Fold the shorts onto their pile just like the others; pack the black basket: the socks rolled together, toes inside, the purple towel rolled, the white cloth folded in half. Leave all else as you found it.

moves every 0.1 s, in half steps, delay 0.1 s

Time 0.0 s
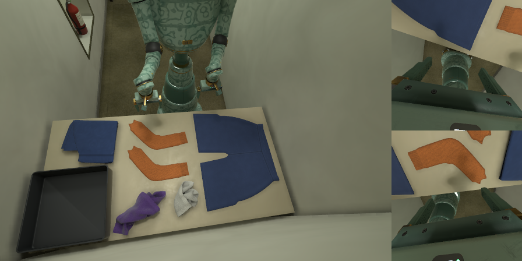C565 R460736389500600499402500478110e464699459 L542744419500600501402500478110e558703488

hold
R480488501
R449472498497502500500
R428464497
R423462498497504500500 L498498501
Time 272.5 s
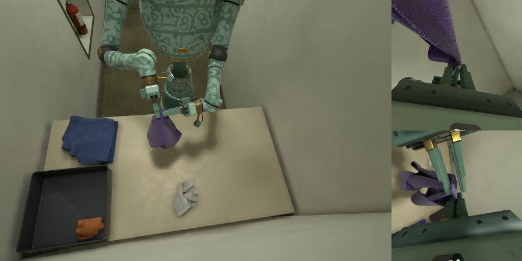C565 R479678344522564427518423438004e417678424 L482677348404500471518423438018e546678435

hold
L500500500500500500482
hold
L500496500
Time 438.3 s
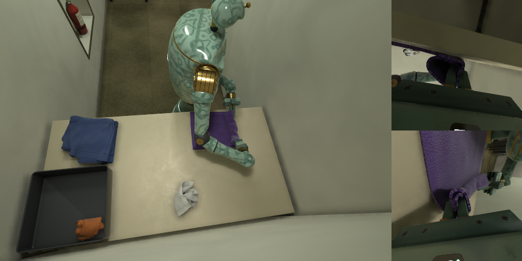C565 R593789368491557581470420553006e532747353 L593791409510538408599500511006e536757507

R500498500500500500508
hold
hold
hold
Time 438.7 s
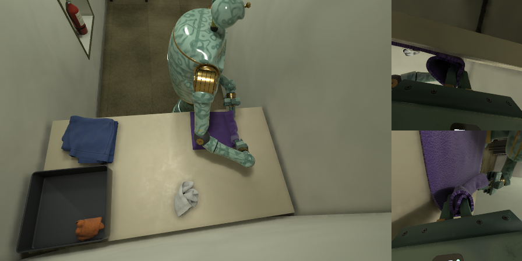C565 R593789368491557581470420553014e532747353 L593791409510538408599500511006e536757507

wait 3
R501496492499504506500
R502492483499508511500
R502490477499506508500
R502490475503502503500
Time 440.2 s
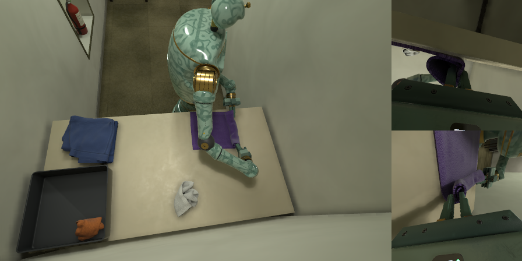C565 R595783354490553584477417550014e537740342 L593791409510538408599500511006e536757507

R504484476
R502486477503500500500
R501492486
hold
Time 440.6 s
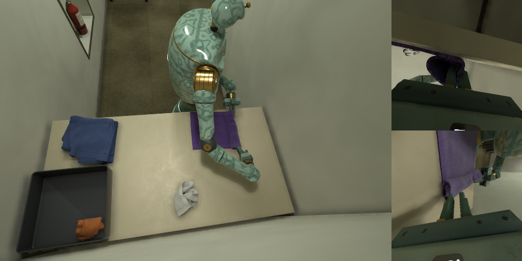C565 R595780349490552585477416548014e539736339 L593791409510538408599500511006e536757507

hold
hold
R498500501495524538503
R498500501491548577506
R500500500490556591500e495480478
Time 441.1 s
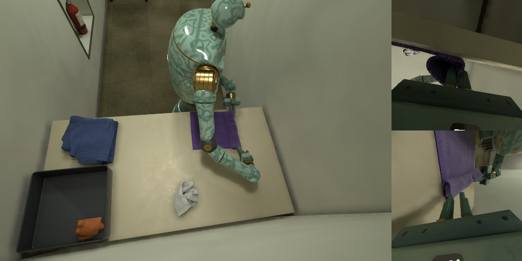C565 R595780349490552585490414551017e539735337 L593791409510538408599500511006e536757507

R500498500490556591500
R500498500490554591500
R500498500490556591505
R500498500490556591500
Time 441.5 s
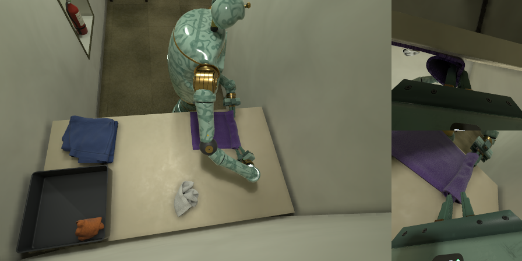C565 R595780349490552585564438545020e538730332 L593791409510538408599500511006e536757507

R500500500489556590500
R500500500489556590500
R500498500490556591505
R500498500491556593500
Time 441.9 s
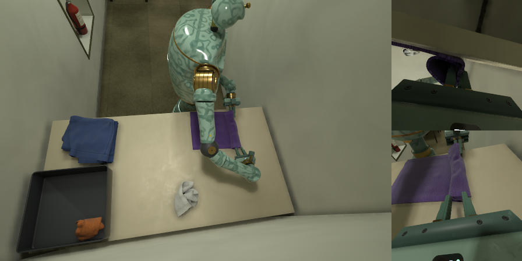C565 R595780349491552585599500511025e538724328 L593791409510538408599500511006e536757507

R500498500490554591500
R499498498490556591500
R500500500488556593505
R498500501488556593500
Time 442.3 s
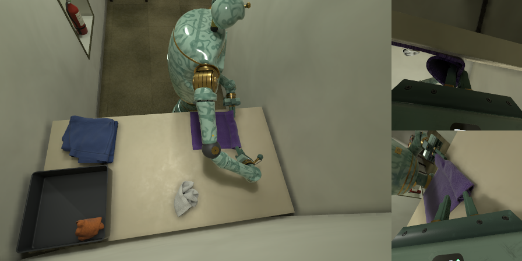C565 R595780349491552585572562470030e540719325 L593791409510538408599500511006e536757507

R498498501490556591500
R500498500491558593500
R500500500491556593505
R500500500490556591500e503498500
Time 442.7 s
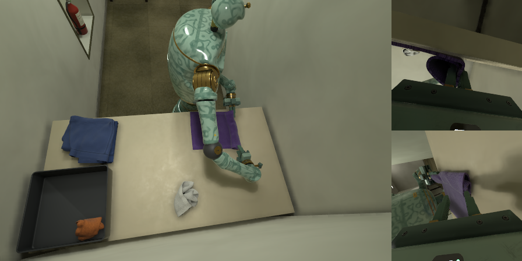C565 R595780349491552585489585448040e542715323 L593791409510538408599500511006e536757507

R500498500488556593503
R498500501490556591500e498502501
R500498500488556593500
R498500501490556594500e498504501
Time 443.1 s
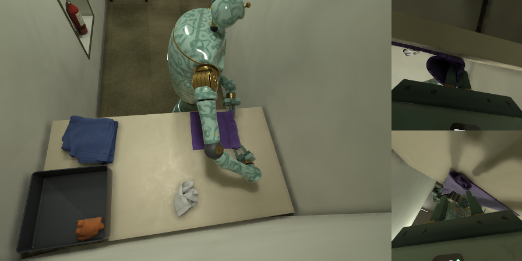C565 R595780349491552585427555459043e541715323 L593791409510538408599500511006e536757507

R500498500490552586500
R498500501495534553500
R500498500497512518503
R500500500500502503500
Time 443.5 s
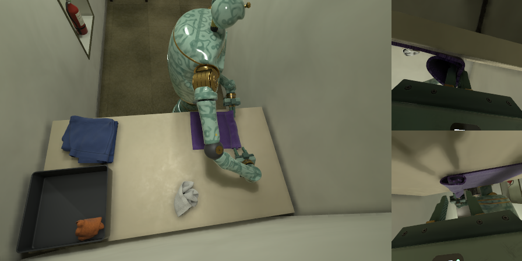C565 R595780349490552585401501488043e542715323 L593791409510538408599500511006e536757507

hold
hold
hold
R501502520502500499522
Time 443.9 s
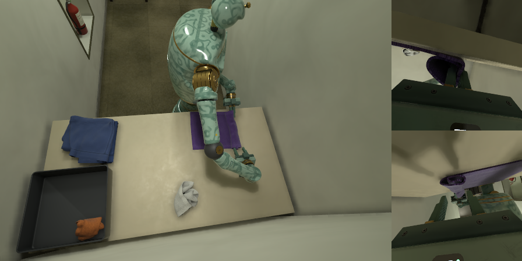C565 R595780349490552585401500489046e542715323 L593791409510538408599500511006e536757507

R502506540502500499540
R501512546
R500514541503500500500
R499518540
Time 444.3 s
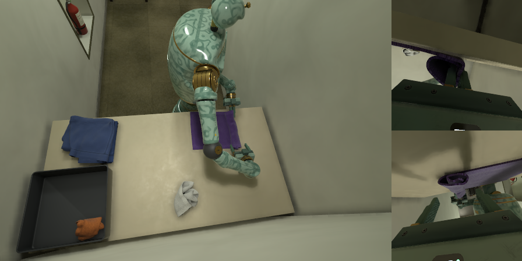C565 R596782356491551586401500489086e541716324 L593791409510538408599500511006e536757507

R498524538
R497530537e496524514
R496530532
R495520519
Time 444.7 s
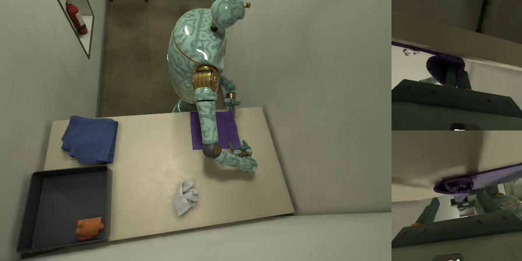C565 R595788365490550586401500489086e540720326 L593791409510538408599500511006e536757507

hold
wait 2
R501500502
R501504502
R500508500
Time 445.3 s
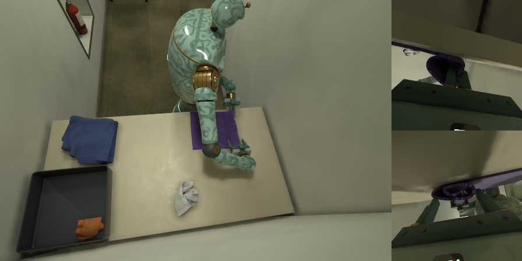C565 R595790366490550586401500489086e540722327 L593791409510538408599500511006e536757507

R500508500
R500506500
hold
hold
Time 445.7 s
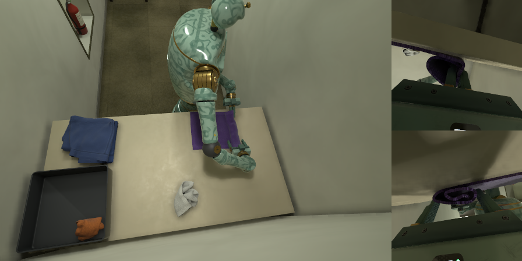C565 R595792366490550586401500489086e541723328 L593791409510538408599500511006e536757507

hold
R500500500498500501492
hold
R503500500
R503500500500500500491
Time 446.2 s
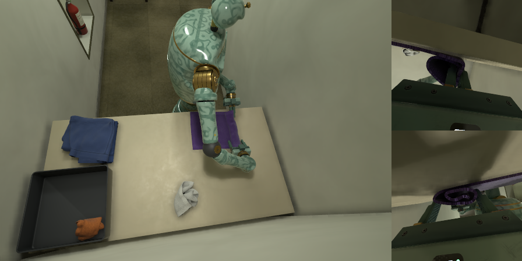C565 R595792366490550586401500489078e541723328 L593791409510538408599500511006e536757507

hold
hold
R498500501500500500492
R501500502
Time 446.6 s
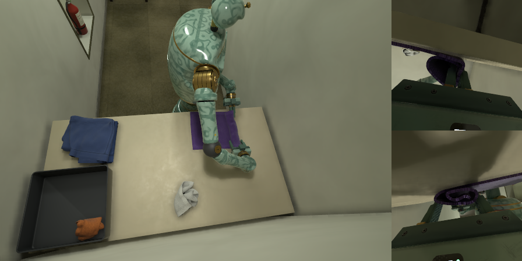C565 R595792366490550586401500489061e541723328 L593791409510538408599500511006e536757507

R501498502500500500497
hold
hold
R500500500500500500493
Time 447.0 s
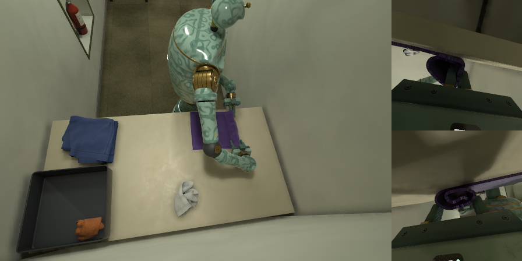C565 R595792366490550586401500489058e541723328 L593791409510538408599500511006e536757507

hold
hold
hold
R501500502500500500492
hold
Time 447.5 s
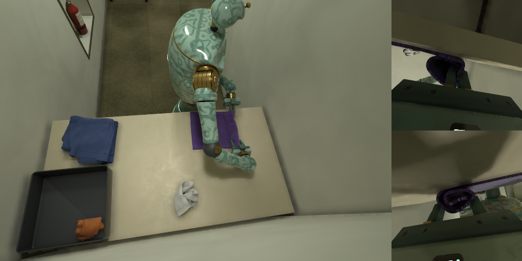C565 R596792366490550586401500489051e542723328 L593791409510538408599500511006e536757507

hold
R502498499
R502498499500500500492
hold
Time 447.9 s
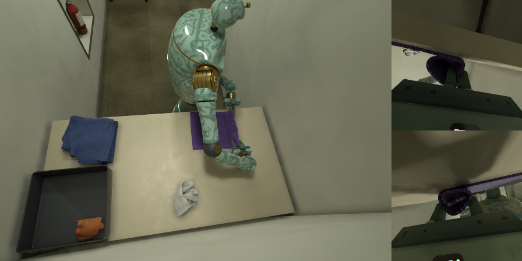C565 R596792366490550586401500489035e542723328 L593791409510538408599500511006e536757507

R501500502500500500497
hold
hold
R500498500500500500492
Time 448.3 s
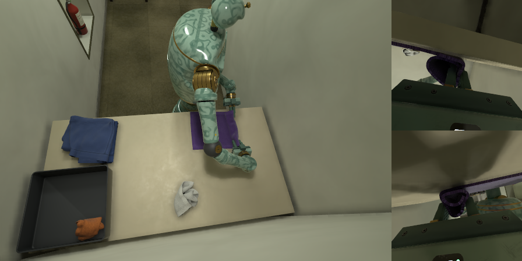C565 R596792366490550586401500489032e542723329 L593791409510538408599500511006e536757507

hold
R500500500
R500500500500500500492
R501500502
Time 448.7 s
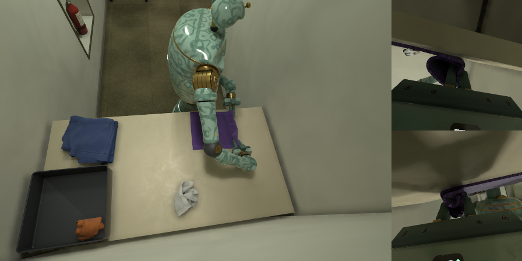C565 R596792366490550586401500489019e542723329 L593791409510538408599500511006e536757507

R503500500500500500492
hold
hold
hold
R501498502499500498492
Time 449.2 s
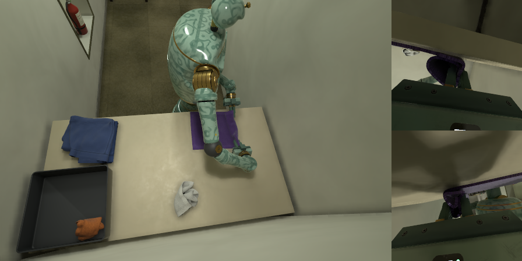C565 R597792366490550586401499489017e543724329 L593791409510538408599500511006e536757507

R503498500
hold
hold
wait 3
R496490501505492488500 L494490499500506484500
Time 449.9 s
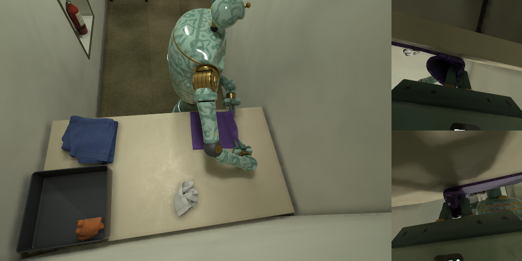C565 R597792366490551586401500489016e543723329 L593791409510538408599500511006e536757507

R493480501512484474500 L492480499499512470500
R492476499514482470500 L489478499499512464500
R490476500514484470500 L490478500499512464500
R490476500514484470500 L489478499499514464500
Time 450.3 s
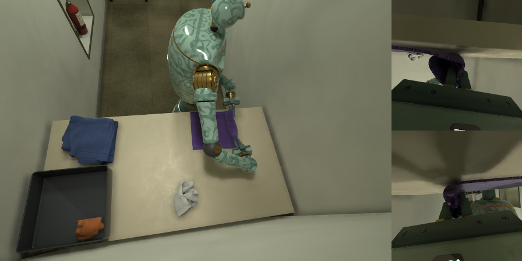C565 R596789366490546588403515481017e541723328 L592788408511536407598483505006e535757510

R492478499514484470500 L489478499499514464500
R493478501513486469500e490508503 L490480500500512466500
R493478501513486469500e484510506 L492480499500512466500
R490476500511486470500e485510504 L490480500500512466500
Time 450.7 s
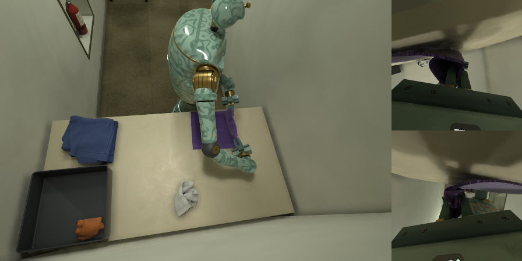C565 R594784366490540591412539473017e539724328 L590784408511533406591458496006e536757513

R492476499511486470500e485510504 L492480499500512466500
R494476499510488468500e484514508 L492478499501512463500
R493478501510488468500e485518513 L493480501501510463500
R493480501510488468500e486518514 L493480501500510466500
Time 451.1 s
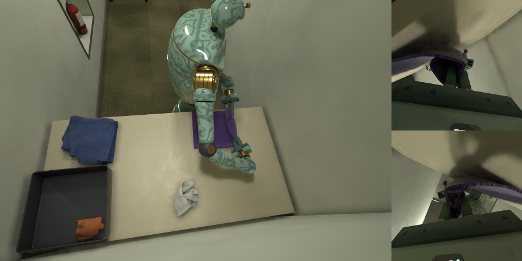C565 R593779366489534593427561469017e535726329 L588779408511531405576436488006e537757516

R494482499510488468500e489520515 L493484501503510466500
R496486501507488468500e490516513 L494490499503512466500
R496490501504488468500e492512509 L494494499502512465500
R497496500504488468500 L496496501502510465500
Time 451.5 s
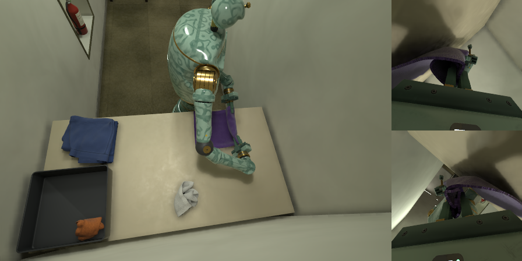C565 R591775366489531594449580468016e532731333 L586776408511529405553417481006e540757520

R497498500504490468500 L497498500505510465500
R497498500503490466500 L498498501505510465500
R496500501503488466500 L496500501505510465500
R496500501504488468500 L497500500503510466500
